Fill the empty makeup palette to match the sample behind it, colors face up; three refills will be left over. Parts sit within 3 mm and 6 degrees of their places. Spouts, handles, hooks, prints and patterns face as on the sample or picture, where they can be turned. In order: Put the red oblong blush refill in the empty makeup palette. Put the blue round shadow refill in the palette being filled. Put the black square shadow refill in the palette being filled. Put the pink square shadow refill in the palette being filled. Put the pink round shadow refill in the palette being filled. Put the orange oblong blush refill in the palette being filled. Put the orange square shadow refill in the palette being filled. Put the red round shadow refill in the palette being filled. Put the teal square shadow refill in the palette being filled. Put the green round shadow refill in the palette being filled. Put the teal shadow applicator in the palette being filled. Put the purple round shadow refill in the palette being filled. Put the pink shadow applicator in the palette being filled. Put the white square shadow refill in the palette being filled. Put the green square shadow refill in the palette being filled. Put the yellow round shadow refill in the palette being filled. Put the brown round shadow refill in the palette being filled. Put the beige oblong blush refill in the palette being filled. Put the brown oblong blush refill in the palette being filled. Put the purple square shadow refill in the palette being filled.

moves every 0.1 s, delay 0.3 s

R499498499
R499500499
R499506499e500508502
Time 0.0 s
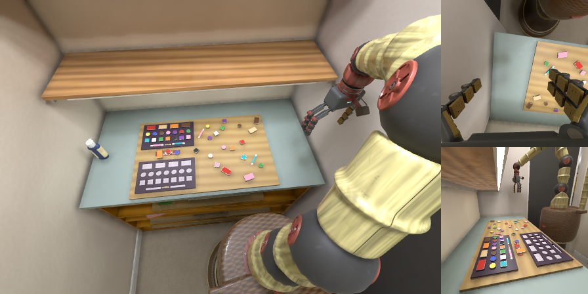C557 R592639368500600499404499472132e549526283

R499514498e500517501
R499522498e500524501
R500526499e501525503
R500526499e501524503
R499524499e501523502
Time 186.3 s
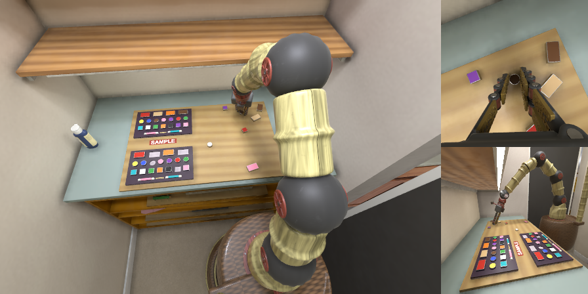C557 R525682430510591539597500476024e530548326

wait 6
R500492498503500500500
R499485497506500501500
R495479495506502502500
R490480490503505502500
R479483484500509503500
R470487478497511503500
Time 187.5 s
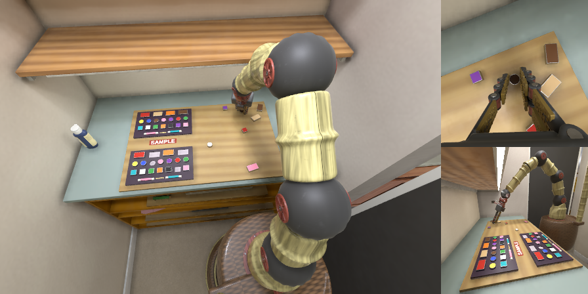C557 R525679429509589544597502476024e530546323

R461493472494513504500
R456497468492514504500
R453500466492515504500
R453499465493515503500
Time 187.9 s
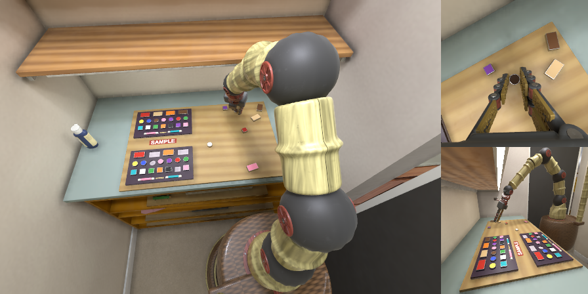C557 R515673423512590542593505463024e527543316

R453499465494515503500
R453499465496515503500
R454499465497515503500
R454499465497515503500
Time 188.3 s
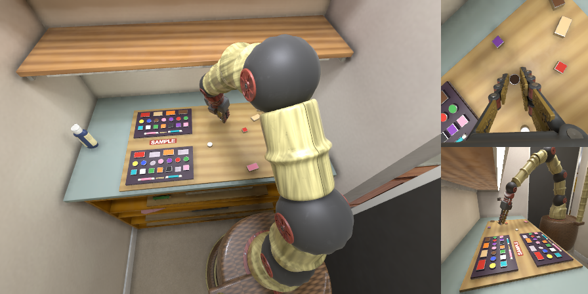C557 R497673410516594531583504444024e520542313

R454499465497515503500
R454499465497516503500
R454499465497515502500
R454499465497515502500
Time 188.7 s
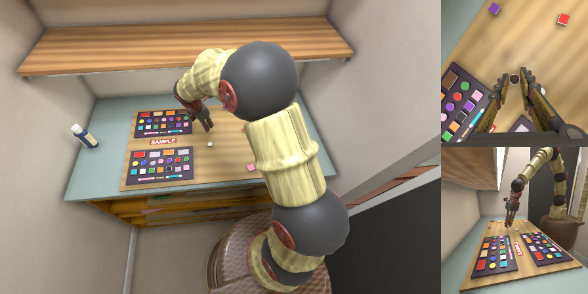C557 R479673396518595524570505428024e512542310

R454499465497515501500
R454499465497516501500
R454499465498516501500
R454500465498515501500
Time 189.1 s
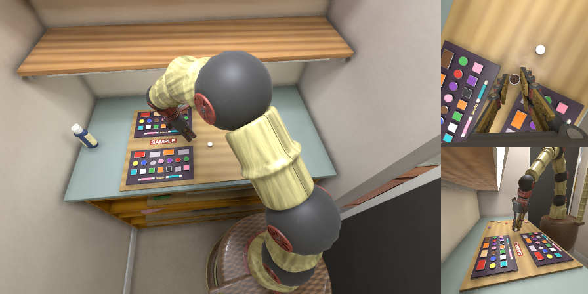C557 R460673383521596517553504415024e503544307

R454499465498515501500
R455499466498515501500
R460501469498515500500
R466503473499513500500
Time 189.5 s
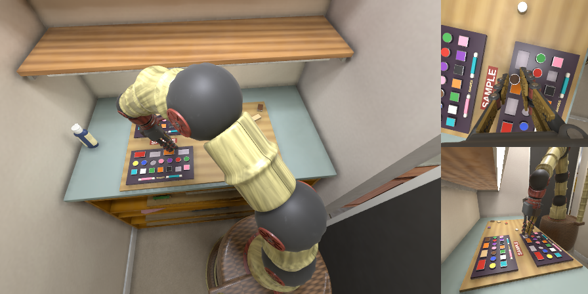C557 R442673369524596511534502406024e493547305

R476505481499510500500
R485504487499507501500
R494502494
hold
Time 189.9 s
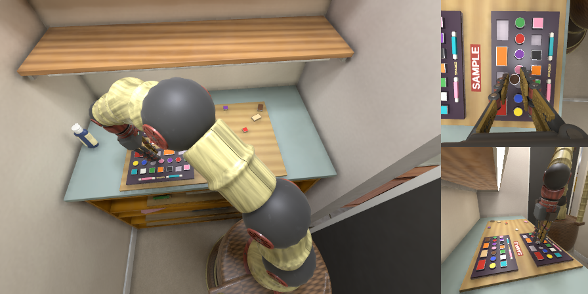C557 R427674358526596505515501401024e484551303

R501498499500500500500
hold
hold
R502503500
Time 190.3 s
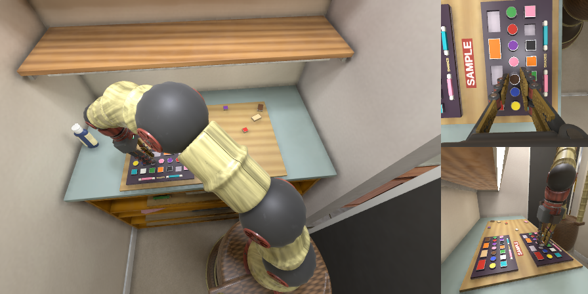C557 R424675356526597503510500401024e481553303

R504506500
R504508500
R502506499
R502504499
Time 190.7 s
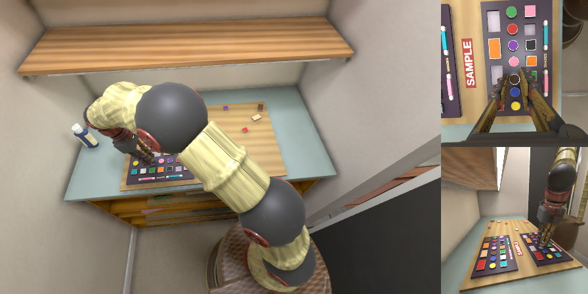C557 R424676356526596503510500401024e481554304

hold
R503500500
R502500499
hold
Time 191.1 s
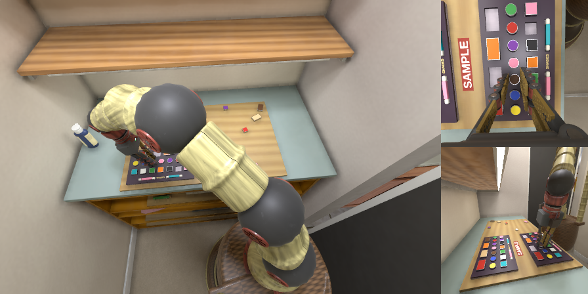C557 R424679356526596503510500401024e480555304

hold
hold
R502498499500500500510
R502498499500500500506
hold
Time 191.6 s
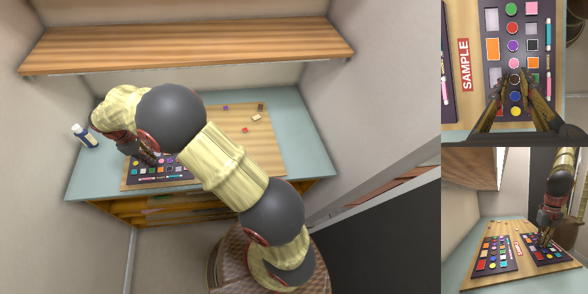C557 R425680356526596503510500401024e480555304

hold
hold
hold
R500495500
R501489500
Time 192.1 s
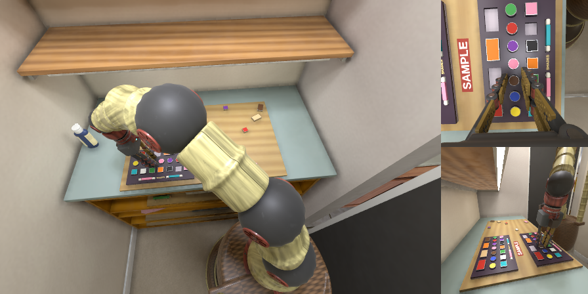C557 R425680355526596503510500401030e480555304

R504483501
R509481503500499499500
R518485508501498499512
R528492514501497498500
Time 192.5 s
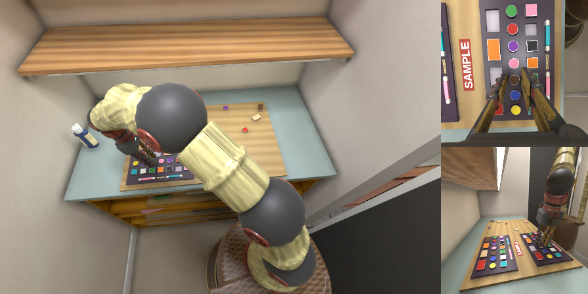C557 R425678356526596503510500401030e480554304

R539497520501496498500
R546499524501495497500
R550498526502495497500
R550498526502495497500
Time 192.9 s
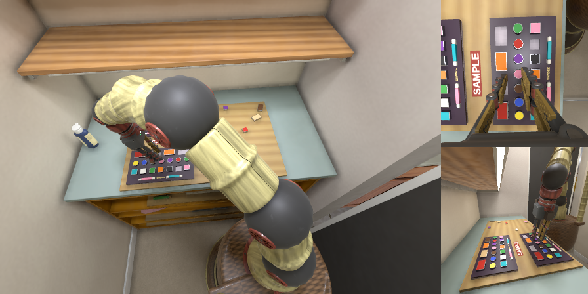C557 R433673360528596505514501401030e485551304

R550498526502495497500
R551499526501495497500
R550498527502495497500
R551498526502495497500
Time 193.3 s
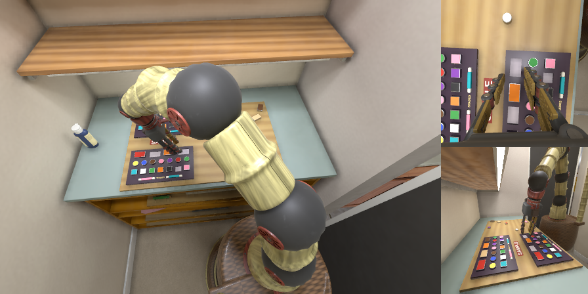C557 R449673369530595508520502402042e493547306

R551498526502495497500
R551498526502495496500
R550499527502495496500
R550498527502495497500
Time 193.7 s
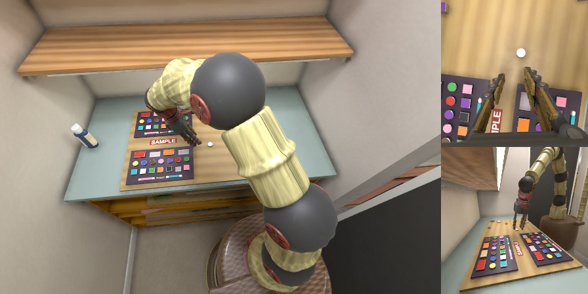C557 R471673381533594512527502404042e501545308

R550498526501495497500
R551498526501495496500
R551499526502495496500
R550499527502495496500
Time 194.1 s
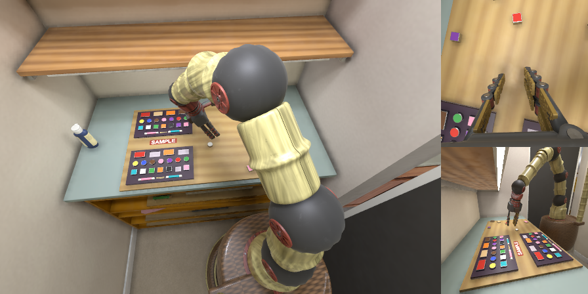C557 R491673392536592515534503406042e509544311

R550498527502495496500
R550498527502495496500
R551499526503495496500
R551500526504495497500
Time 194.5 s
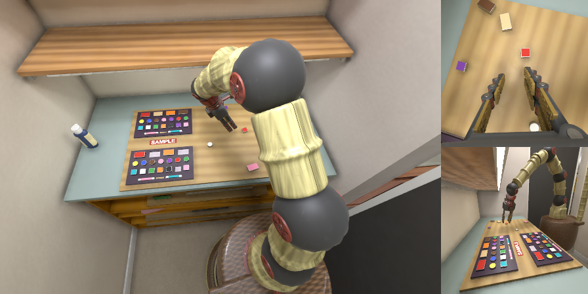C557 R510674403539590519541502409042e516544315

R548502524504495497500
R542503522503496497500
R532504517502496497500
R522504512502497497500
